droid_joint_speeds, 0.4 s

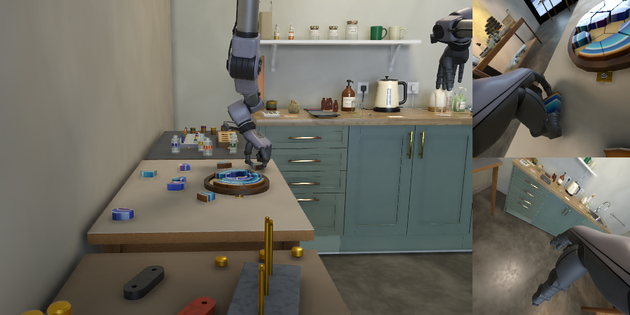R joints -32 43 136 16 -63 34, 344 -357 303, 0 0 -100, 100 0 0, 96, tips 15 -12 123, 26 105 124, 5 106 125, -16 106 122, -40 102 103. L joints 10 7 57 37 -90 -130, 326 257 5, 0 0 -100, 49 87 0, 20, tips 15 -22 109, 23 -70 110, 5 -43 74, -11 -40 66, -27 -38 59. Torso joints 742. Base. Camera -1265 -20 375, 96 21 -20, 22 -98 0

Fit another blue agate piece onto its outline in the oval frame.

[0.00, 0.00, 0.00, 0.00, 0.00, 0.00, 0.00, 0.000, 0.000, 0.000, 0.000, 0.000, 0.000, 0.000, 0.000, 0.000, 0.000, 0.000, 0.000, 0.000, 0.000, 0.000, -0.03, 0.00, 0.08, 0.01, -0.04, 0.03, 0.96, 0.002, -0.017, -0.006, 0.000, 0.016, -0.005, 0.000, 0.000, -0.012, 0.000, 0.000, -0.012, 0.001, 0.000, -0.007, 0.000, 0.000, 0.000, 0.000]
